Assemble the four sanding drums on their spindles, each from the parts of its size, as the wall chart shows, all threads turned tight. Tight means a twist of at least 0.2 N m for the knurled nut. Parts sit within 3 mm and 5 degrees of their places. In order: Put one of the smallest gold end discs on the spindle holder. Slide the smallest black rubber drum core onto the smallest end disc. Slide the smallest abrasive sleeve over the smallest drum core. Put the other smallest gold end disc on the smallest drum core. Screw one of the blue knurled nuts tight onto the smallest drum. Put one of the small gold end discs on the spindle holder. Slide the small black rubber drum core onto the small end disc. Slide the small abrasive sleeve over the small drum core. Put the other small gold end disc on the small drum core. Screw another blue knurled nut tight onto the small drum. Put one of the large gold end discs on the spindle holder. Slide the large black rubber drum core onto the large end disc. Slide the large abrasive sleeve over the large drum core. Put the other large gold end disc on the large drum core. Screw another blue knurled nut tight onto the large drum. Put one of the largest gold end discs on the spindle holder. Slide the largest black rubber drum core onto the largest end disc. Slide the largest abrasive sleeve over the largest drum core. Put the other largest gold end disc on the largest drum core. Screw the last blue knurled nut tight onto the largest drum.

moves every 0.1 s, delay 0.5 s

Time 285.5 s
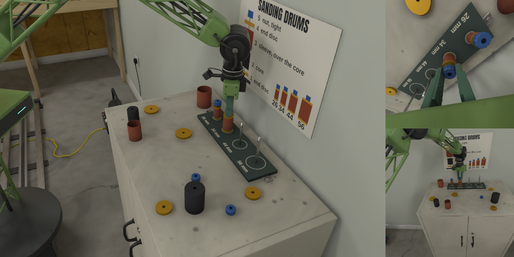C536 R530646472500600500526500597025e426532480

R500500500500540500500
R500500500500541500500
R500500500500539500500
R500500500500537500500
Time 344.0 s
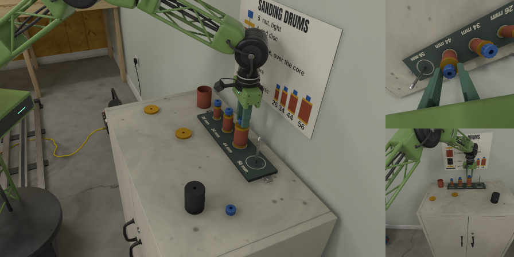C536 R539642453500600500463500593032e431540469

R500500500500460500500
R500500500500461500500
R500500500500461500500
R500500500500461500500
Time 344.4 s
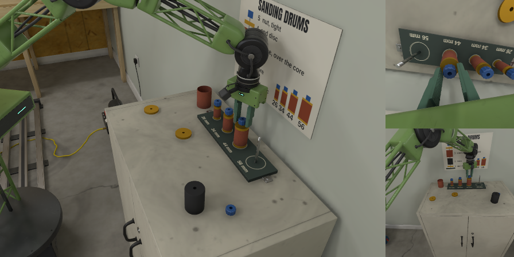C536 R539642453500600500416500555032e431540469

R500500500500461500500
R500500500500461500500
R500500500500473500484
R500500500500504500500
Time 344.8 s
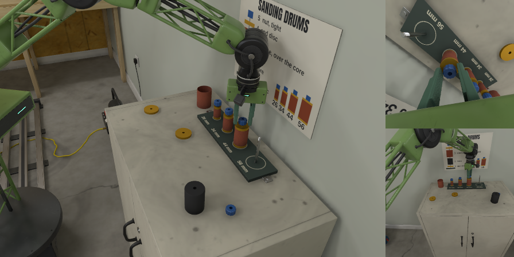C536 R539642453500600500400500497032e431540469

R500500500500530500500
R500500500500539500500
R500500500500540500500
R500500500500540500500
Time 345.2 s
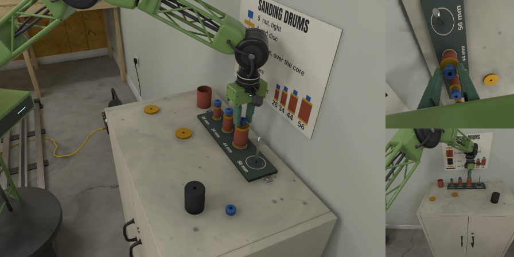C536 R539642453500600500418500442032e431541469

R500500500500539500500
R500500500500539500500
R500500500500540500500
R500500500500540500500
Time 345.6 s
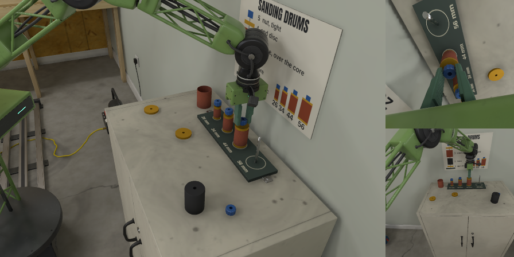C536 R539642453500600500402500481025e431540469

R500500500500539500500
R500500500500539500500
R500500500500539500500
R500500500500539500500
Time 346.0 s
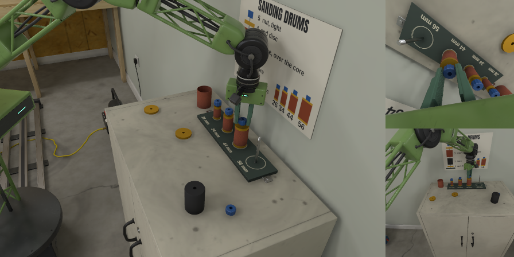C536 R539642453500600500409500541025e431540469

R500500500500539500500
R500500500500540500500
R500500500500540500500
R500500500500539500500
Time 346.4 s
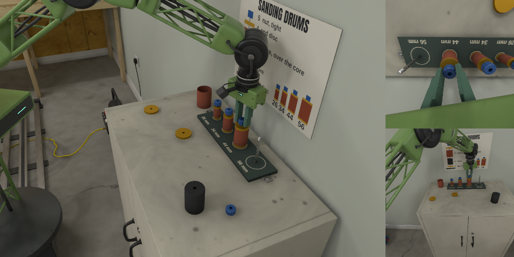C536 R539642453500600500449500586025e431540469

R500500500500539500500
R500500500500539500500
R500500500500539500500
R500500500500539500500
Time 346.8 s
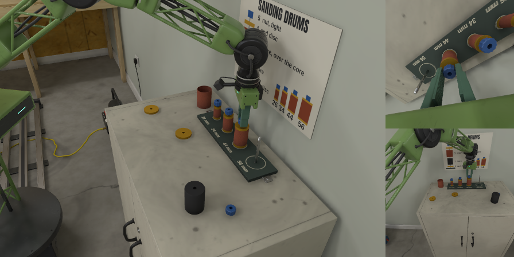C536 R539642453500600500508500600025e431540469

R500500500500540500500
R500500500500540500500
R500500500500539500500
R500500500500539500500
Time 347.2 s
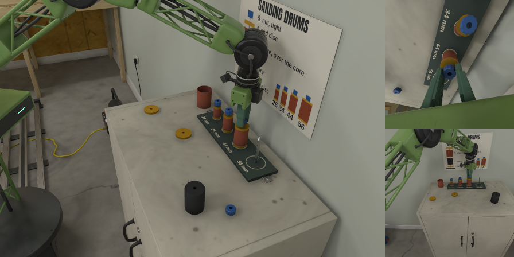C536 R539642453500600500563500578025e431540469

R500500500500539500500
R500500500500539500500
R500500500500540500500
R500500500500539500500
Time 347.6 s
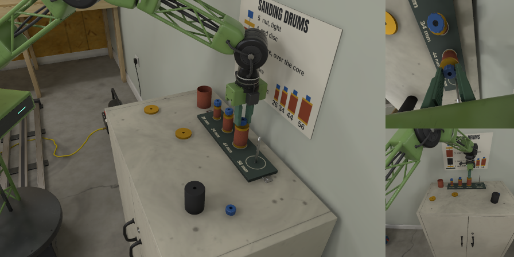C536 R539642453500600500596500527025e431540469

R500500500500528500500
R500500500500513500500
hold
hold
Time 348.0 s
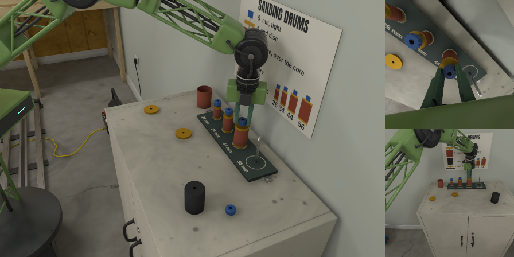C536 R539642453500600500595500467025e431540469

R500500500500483500510
R500500500500466500507
R500500500501460500500
R500500500500460500500
